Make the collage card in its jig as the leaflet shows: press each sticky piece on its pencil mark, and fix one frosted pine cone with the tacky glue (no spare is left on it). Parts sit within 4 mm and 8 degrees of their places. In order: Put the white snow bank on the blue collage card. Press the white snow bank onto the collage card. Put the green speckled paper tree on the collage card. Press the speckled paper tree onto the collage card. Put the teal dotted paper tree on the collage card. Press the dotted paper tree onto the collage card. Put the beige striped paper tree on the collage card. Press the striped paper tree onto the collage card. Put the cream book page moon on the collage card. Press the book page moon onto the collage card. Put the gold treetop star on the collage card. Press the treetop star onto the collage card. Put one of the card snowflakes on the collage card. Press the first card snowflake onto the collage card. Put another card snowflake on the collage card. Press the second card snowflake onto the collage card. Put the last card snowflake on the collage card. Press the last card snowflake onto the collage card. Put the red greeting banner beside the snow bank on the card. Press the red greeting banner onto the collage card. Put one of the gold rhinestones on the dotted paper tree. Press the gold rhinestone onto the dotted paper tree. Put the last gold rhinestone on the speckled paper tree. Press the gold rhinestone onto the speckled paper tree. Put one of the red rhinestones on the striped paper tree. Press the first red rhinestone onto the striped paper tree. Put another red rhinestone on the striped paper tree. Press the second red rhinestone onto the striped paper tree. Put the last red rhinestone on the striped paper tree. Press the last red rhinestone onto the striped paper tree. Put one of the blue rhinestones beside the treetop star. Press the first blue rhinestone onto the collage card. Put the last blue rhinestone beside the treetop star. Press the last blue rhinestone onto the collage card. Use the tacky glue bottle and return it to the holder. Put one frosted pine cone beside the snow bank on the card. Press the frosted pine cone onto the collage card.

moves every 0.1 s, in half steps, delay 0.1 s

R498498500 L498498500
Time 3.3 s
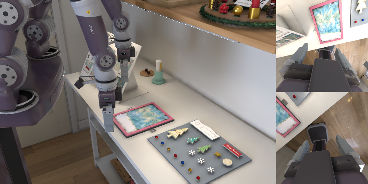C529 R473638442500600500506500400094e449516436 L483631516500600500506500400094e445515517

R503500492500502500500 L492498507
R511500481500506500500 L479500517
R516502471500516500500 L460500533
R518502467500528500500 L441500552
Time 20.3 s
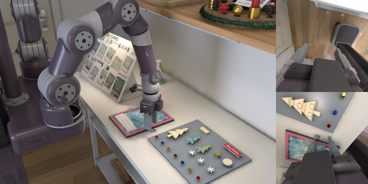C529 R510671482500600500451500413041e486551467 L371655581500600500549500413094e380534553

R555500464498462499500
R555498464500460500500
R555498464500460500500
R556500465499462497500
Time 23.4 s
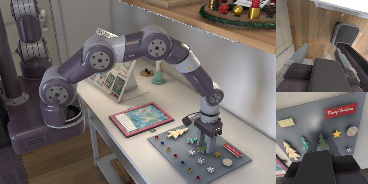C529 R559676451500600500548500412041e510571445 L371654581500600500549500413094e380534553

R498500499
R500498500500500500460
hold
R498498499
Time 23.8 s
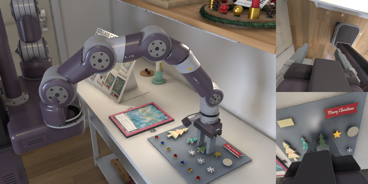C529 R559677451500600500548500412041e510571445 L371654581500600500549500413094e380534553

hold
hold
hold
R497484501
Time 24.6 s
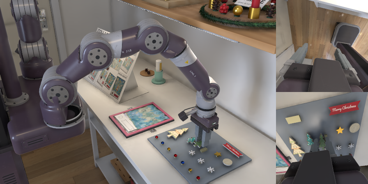C529 R555672455501600499548499412025e507566447 L371654581500600500549500413094e380534553

R418492576
R416498576
R416498576
R416498576
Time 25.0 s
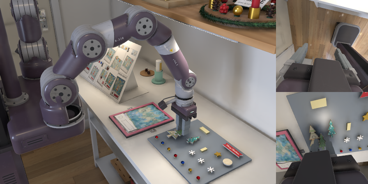C529 R538670471501600499548499413025e499559457 L371655581500600500549500413094e380534553

R416498576
R417500577
R417500577
R416500576
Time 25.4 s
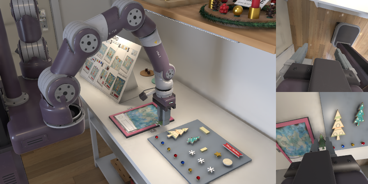C529 R521670488501600499548499413025e490555468 L371655581500600500549500413094e380534553

R416500576
R416500577
R417500577e456498553 Le501500498
R422502573
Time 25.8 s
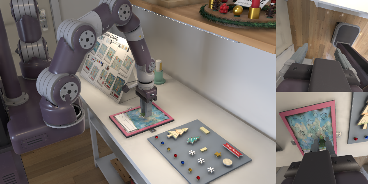C529 R504670505501600499548499413025e480554479 L371655581500600500549500413094e380534553

R429506565
R448512547
R469514526
R486512508
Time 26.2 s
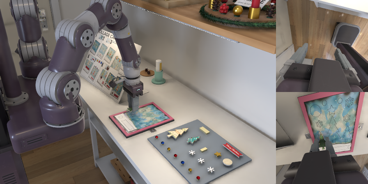C529 R492672517501600500549499413025e472555488 L371655581500600500549500413094e380534553

R495504502
hold
hold
R501506498
R504514497
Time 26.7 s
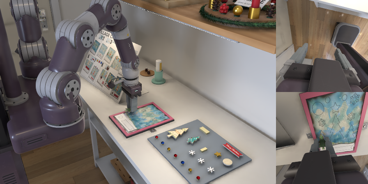C529 R491673518500600500549500413025e471556489 L371655581500600500549500413094e380534553

R502518497
R502516497
R501510498
R501506498
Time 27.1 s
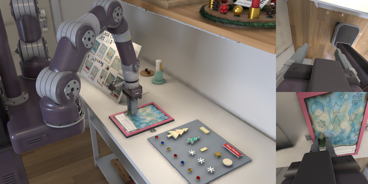C529 R491677518500600500549500413025e472559491 L371655581500600500549500413094e380534553

hold
R499500497500500500510
R499498497500500500506
hold
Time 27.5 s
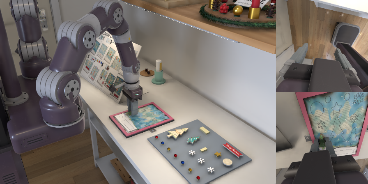C529 R491678518500600500549500413034e473560491 L371655581500600500549500413094e380534553

hold
hold
R498494499
R498490499
R499490497
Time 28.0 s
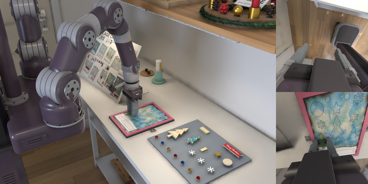C529 R491678518500600500549500413031e473560491 L371655581500600500549500413094e380534553

hold
hold
R501498498500500500469
hold
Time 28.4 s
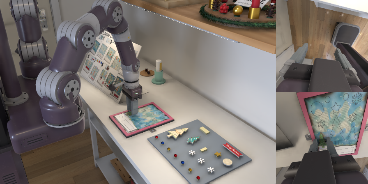C529 R491676518500600500549500413031e472559490 L371655581500600500549500413094e380534553

hold
hold
hold
R498502499
R498506499
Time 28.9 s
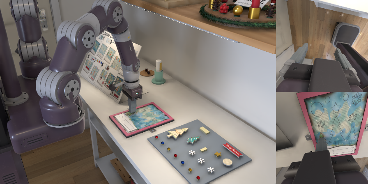C529 R491676518500600500549500413000e472559490 L371655581500600500549500413094e380534553

R499508497
R501506498
R501504498
hold
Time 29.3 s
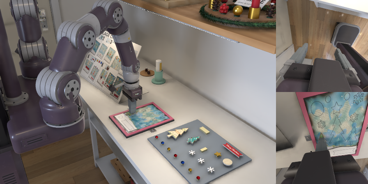C529 R491678518500600500549500413000e473560491 L371655581500600500549500413094e380534553

hold
R502488497
R507474492
R529466473
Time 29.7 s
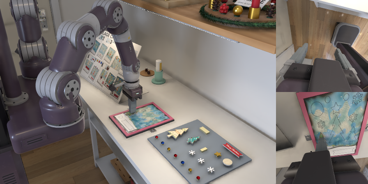C529 R491676518500600500549500413000e472559491 L371655581500600500549500413094e380534553

R553470452500500500540
R570480436500500500540
R581490429500500500540
R585496426500500500513
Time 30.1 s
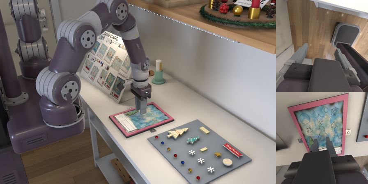C529 R503671508500600500549500413040e477554483 L371654581500600500549500413094e380534553

R583498425
R583498425
R583500425
R583500425
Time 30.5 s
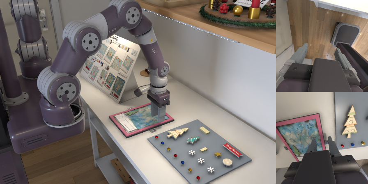C529 R520671492499600501549501413041e488555473 L371655581500600500549499413094e380534553

R584500428
R584500428
R582500427
R579500430
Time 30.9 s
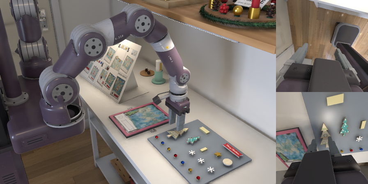C529 R537671477499600500549501413041e498559463 L371655581500600500549500413094e380534553

R570500436
R554502452
R534504469
R515502486
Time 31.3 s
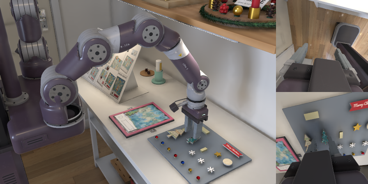C529 R550671465499600500549500413041e504564454 L371654581500600500549500413094e380534553

hold
hold
hold
R499508497
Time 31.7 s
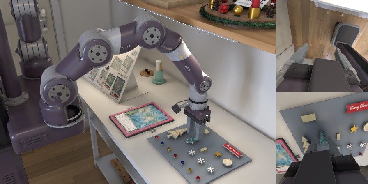C529 R552672464500600500548500413041e505565453 L371654581500600500549500413094e380534553

R499518497
R499520497
R498516499
R498510499
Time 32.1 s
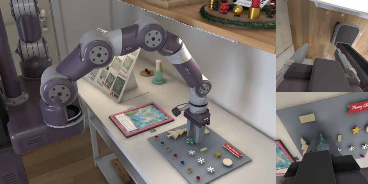C529 R552675464500600500548500413041e506567454 L371654581500600500549500413094e380534553

R498506499
hold
R498500499
R498500499500500500460
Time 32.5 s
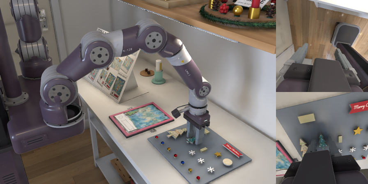C529 R552677464500600500548500413041e507568454 L371654581500600500549500413094e380534553

hold
hold
hold
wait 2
R498484499
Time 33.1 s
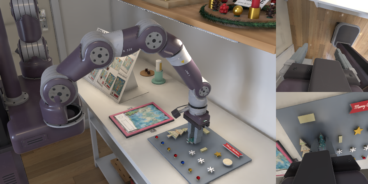C529 R551677464500600500548500413025e507568454 L371654581500600500549500413094e380534553

R491470504
R465466522
R436474537
R417484550
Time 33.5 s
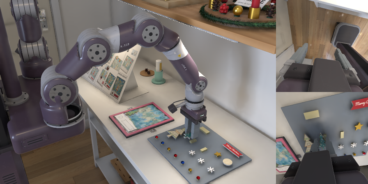C529 R547672467500600500548499413025e504564455 L371654581500600500549500413094e380534553

R410492555
R407496555
R404498556
R404498556
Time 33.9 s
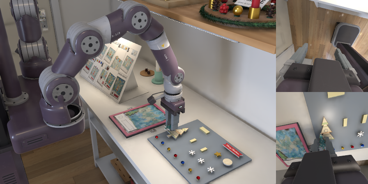C529 R531670478501600499549499413025e495556463 L371655581500600500549500413094e380534553

R407500555
R411502553
R420506549
R442512534
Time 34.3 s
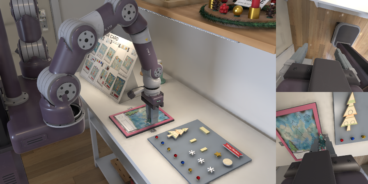C529 R510671492501600499549499413025e485552472 L371655581500600500549500413094e380534553

R465516517
R487510507
R497504501
hold
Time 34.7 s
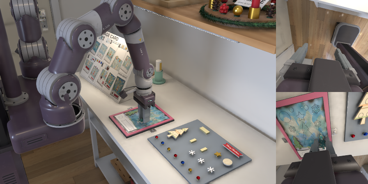C529 R504673496500600500549500413025e482553476 L371655581500600500549500413094e380534553

hold
R499498497
hold
hold
R500498496
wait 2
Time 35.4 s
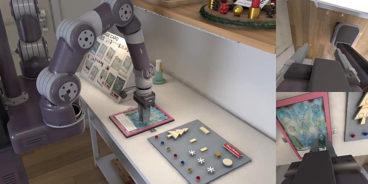C529 R504673495500600500549500413025e482553476 L371655581500600500549500413094e380534553

hold
R499508497
R497518496
R497520496
R499516497
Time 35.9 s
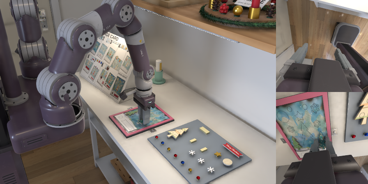C529 R503675495500600500549500413025e482555477 L371655581500600500549500413094e380534553

R499512497
R499506497
R501502498
R501500498500500500510
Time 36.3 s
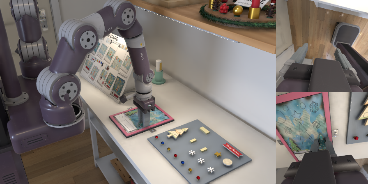C529 R503678495500600500549500413025e483557478 L371655581500600500549500413094e380534553

R501500498500500500506
hold
hold
R499498497
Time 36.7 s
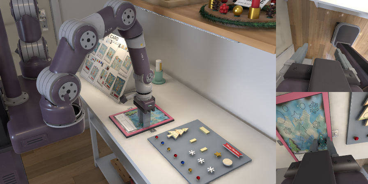C529 R503678495500600500549500413031e484557478 L371655581500600500549500413094e380534553

R498492499
R498488499
R501490498
hold
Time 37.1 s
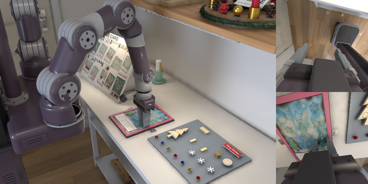C529 R503677495500600500549500413031e483556477 L371655581500600500549500413094e380534553

R499498497
R499498497500500500469
hold
R499500497
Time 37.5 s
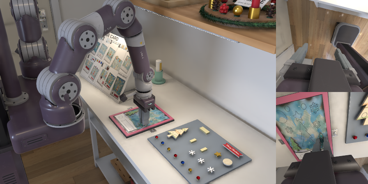C529 R503676495500600500549500413000e483556477 L371655581500600500549500413094e380534553

hold
hold
R499502497
R499506497
R500508500
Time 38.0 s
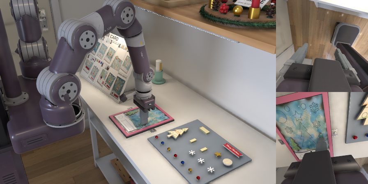C529 R503677495500600500549500413000e483556477 L371655581500600500549500413094e380534553

R500506500
hold
hold
R501492498
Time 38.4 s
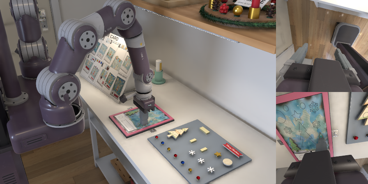C529 R503678495500600500549500413000e483557478 L371655581500600500549500413094e380534553

R505480496
R524470486
R544470470500500500540
R565478458500500500540
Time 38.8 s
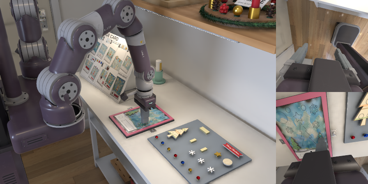C529 R505674494500600500549500413000e483554475 L371655581500600500549500413094e380534553

R577488454500500500540
R583496450500500500524
R583500450
R577502454
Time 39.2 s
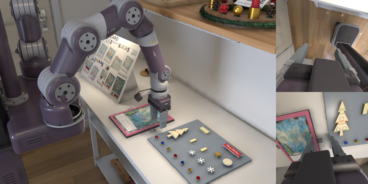C529 R520671485499600500549501413058e490554467 L371655581500600500549500413094e380534553

R565502458
R549500470
R532500479
R516498488
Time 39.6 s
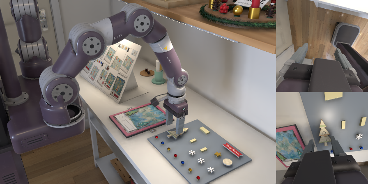C529 R534672476499600500549501413058e497558461 L371654581500600500549500413094e380534553

hold
R500498500501500498500
hold
hold
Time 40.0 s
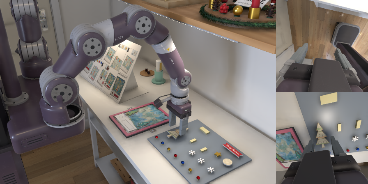C529 R536672475500600500549500413058e498559460 L371654581500600500549500413094e380534553

hold
hold
hold
R498500499
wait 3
R500508500
R500516500
R500518500
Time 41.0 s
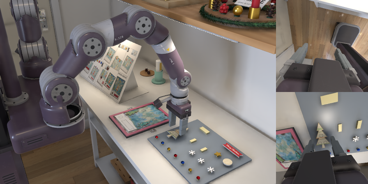C529 R536672475500600500549500413058e498559461 L371654581500600500549500413094e380534553

R498516499
R498512499
R499506497
R499502497
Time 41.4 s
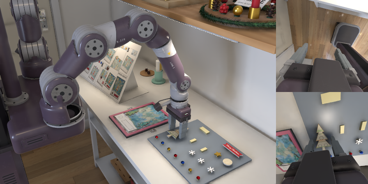C529 R536676475500600500549500413058e500562461 L371654581500600500549500413094e380534553

hold
hold
R498498499500500500460
R498498499500500500460
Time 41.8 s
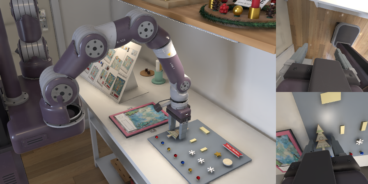C529 R536677475500600500549500413058e500563461 L371654581500600500549500413094e380534553

R500498500500500500460
R501498498500500500490
R501498498500500500490
R499500497500500500490
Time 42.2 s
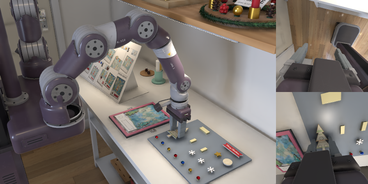C529 R536677475500600500549500413042e500563461 L371654581500600500549500413094e380534553

hold
R498498499
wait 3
R497484501
R489470508
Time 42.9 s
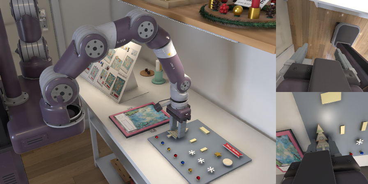C529 R536677475500600500549500413042e500563461 L371654581500600500549500413094e380534553

R464468528
R438476550500500500500
R421486563
R414494571
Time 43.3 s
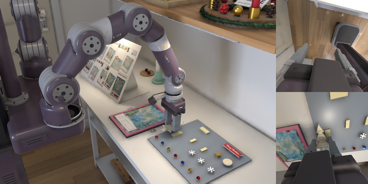C529 R530671481501600500549500413042e494557465 L371654581500600500549500413094e380534553

R413498573
R411500572
R415502569
R422504562
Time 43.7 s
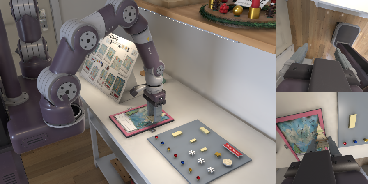C529 R512671497501600499548499413042e484554475 L371655581500600500549500413094e380534553

R443512544
R467516525
R487512511
hold
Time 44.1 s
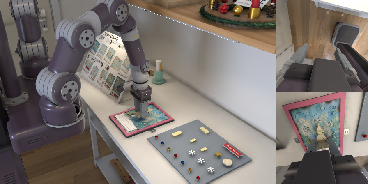C529 R500673507500600500549500413042e478555482 L371655581500600500549500413094e380534553

hold
hold
R499508497
R499516497
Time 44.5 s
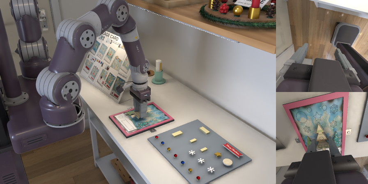C529 R500673508500600500549500413042e478556483 L371655581500600500549500413094e380534553

R499520497
R501516498
R501510498
R501506498
